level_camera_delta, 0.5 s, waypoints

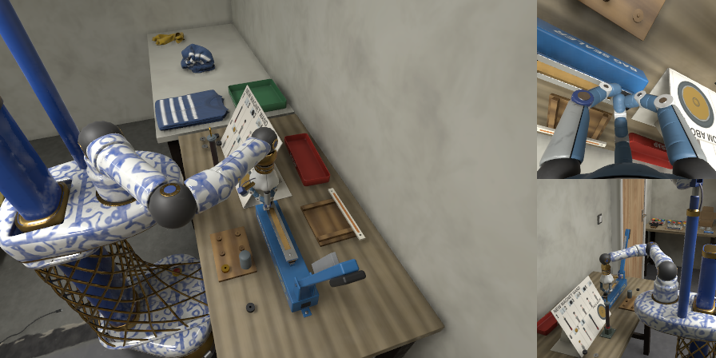R -33 776 700, -4 100 -2, -24 1 97, 6, tips 0 -17 147, -3 5 136, -6 -8 138. Base. Camera 1642, -2 69 72, 100 2 0

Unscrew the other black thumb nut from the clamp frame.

R501505503500499500539t500500499i540512517m476531514 B499500499
